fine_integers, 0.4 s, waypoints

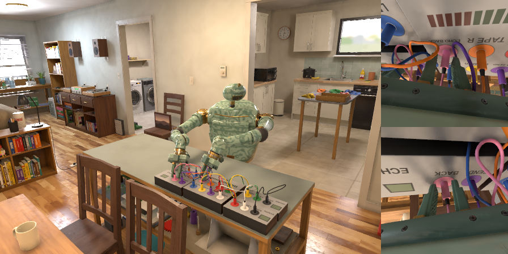R 774 -144 75, 57 6 -82, -7 100 3, 27. L 750 12 83, 45 -32 -83, 60 80 1, 26. Base. Camera 1949 523 758, -87 -41 -28, -42 90 -3
77406,-14384,7471,-725,25314,649,2665,74968,1205,8346,8129,24398,-2309,2639,0,0,0

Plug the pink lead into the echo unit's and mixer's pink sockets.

73609,-14736,11995,-717,25190,553,2765,72003,3478,12800,8042,24468,-2253,2645,-4,-2,3
